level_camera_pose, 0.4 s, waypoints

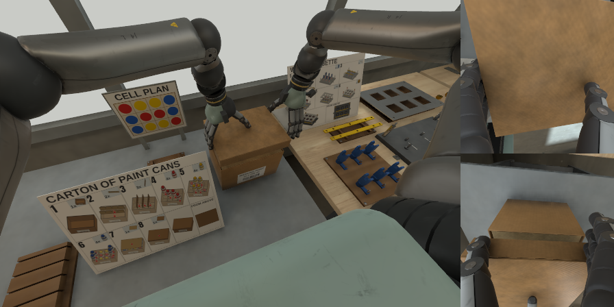R 194 455 499, -16 98 -7, 48 2 -88, 126, tips 0 -75 145, 23 74 147, 0 74 147, -23 74 147. L -8 435 424, 20 98 6, 91 -21 35, 126, tips 0 76 145, 23 -74 147, 0 -74 146, -23 -74 147. Base. Camera 660, 0 79 61, 100 0 0
R548614375484598493548502412126t500500500i500500500m500500500r500500500 L498609356520598506591479535126t500500500i500500500m500500500r500500500 B500500500

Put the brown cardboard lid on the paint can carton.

R549620375482598487548497412126r500499500 L499614357519598500592482535126i500502501m500502501r500503501
